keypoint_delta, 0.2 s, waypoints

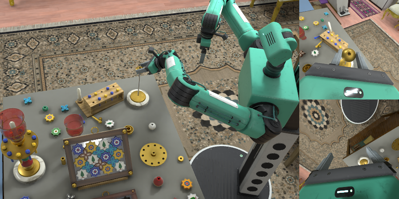R 363 1171 1371, 0 100 0, -15 0 -99, 110. L 40 1241 1311, -71 63 31, 40 1 91, 45. Base. Camera 2298, 5 75 66, 100 -7 0

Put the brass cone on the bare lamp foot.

R500500500 L500530501497501492503501506
